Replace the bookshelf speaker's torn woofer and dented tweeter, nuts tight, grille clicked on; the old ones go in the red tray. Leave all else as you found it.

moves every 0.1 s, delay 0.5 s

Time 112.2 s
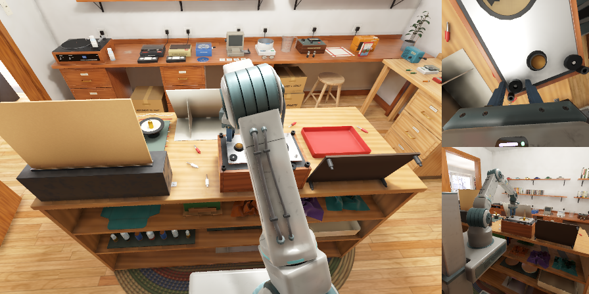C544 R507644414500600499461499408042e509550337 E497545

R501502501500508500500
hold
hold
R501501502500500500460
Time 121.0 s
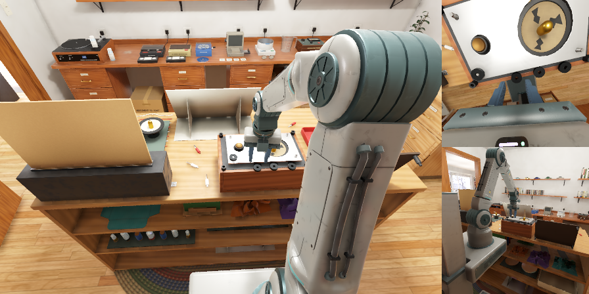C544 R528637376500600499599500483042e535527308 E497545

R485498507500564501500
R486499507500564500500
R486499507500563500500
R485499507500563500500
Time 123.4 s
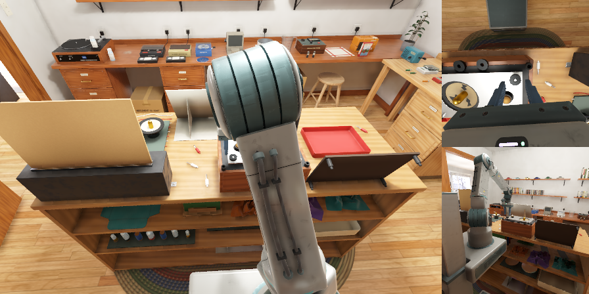C544 R508638384500600499400500490042e505533312 E497545

R500501501500500500460
R500501501500500500460
R501501501500500500471
hold
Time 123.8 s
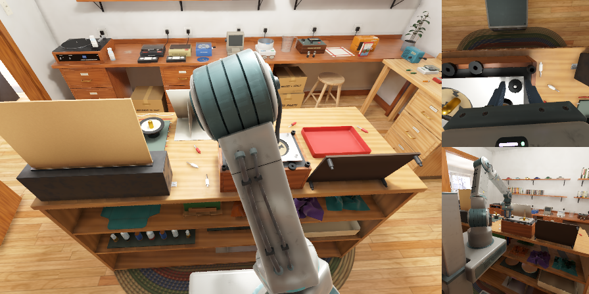C544 R508644384500600499400500490042e501536315 E497545

hold
hold
R501501502500476500500
R501501502500452500500
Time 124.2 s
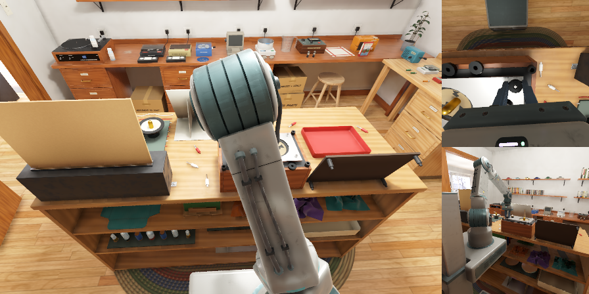C544 R508644384500600500400500490029e501536315 E497545

R501501502500438500500
R500501502500438500500
R500501502500437499500
R500501502500437499500
R500501501500437500500
R500501501500437500500
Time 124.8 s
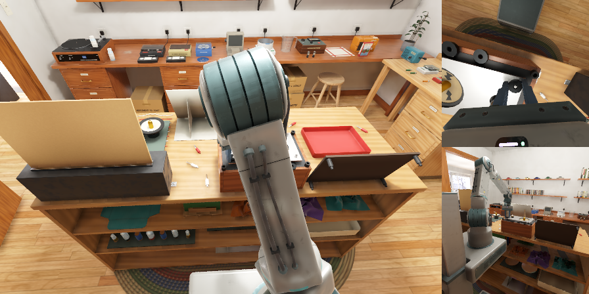C544 R508644384500600500413500451029e503535315 E497545

R500501501500437500500
R500501501500437500500
R500501501500437500500
R500501500500437500500
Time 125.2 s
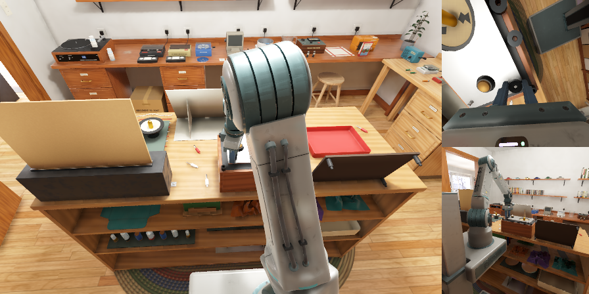C544 R508644384500600499481499402029e510534316 E497545

R500501500500437500500
R500501500500437500500
R500501500500437500500
R501501500500437500500
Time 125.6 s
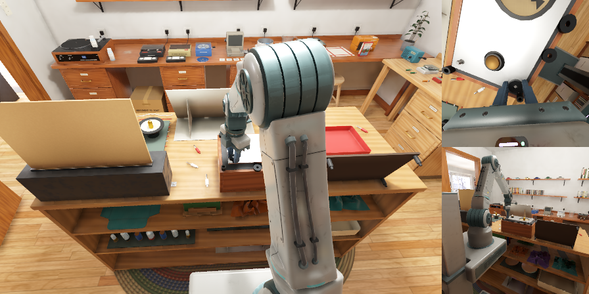C544 R508644384500600500562500422029e516533317 E497545

R501501500500437499500
R501501500500437499500
R501501500500437499500
R501501500500437499500
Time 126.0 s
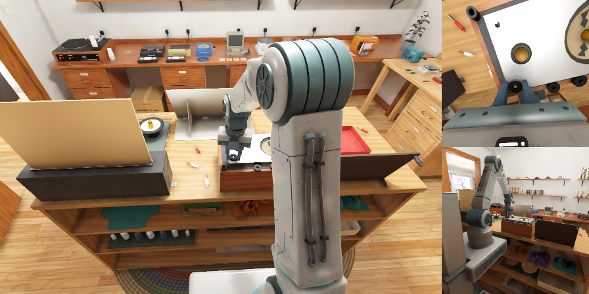C544 R508644384500600500600500497029e522532318 E497545

R501501500500437499500
R501501501500437499500
R501501501501437500500
R501501501501438500500
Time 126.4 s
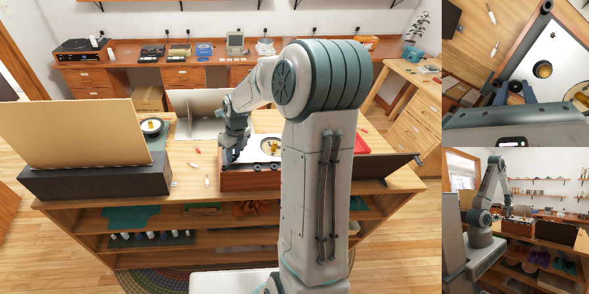C544 R508644384499600500567501575029e528533319 E497545

R501501501501438500500
R501501502501437500500
R501501502500437500500
R501501502500437500500
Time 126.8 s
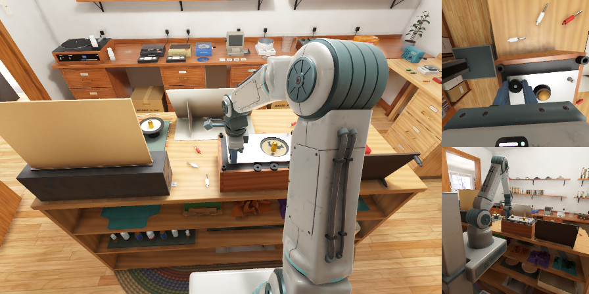C544 R508644384500600499486501599029e533533321 E497545

R501501502500437500500
R501501502500441500500
R501501502500461500500
hold
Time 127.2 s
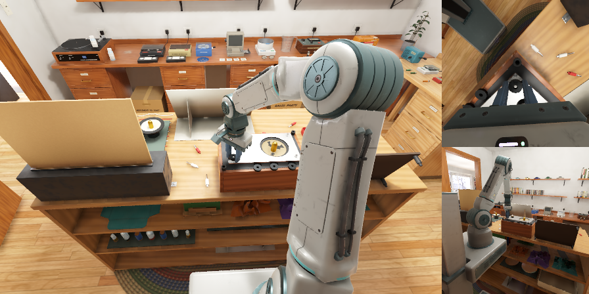C544 R508644384500600499416501554029e540535322 E497545

hold
hold
R500501502500500500515
hold
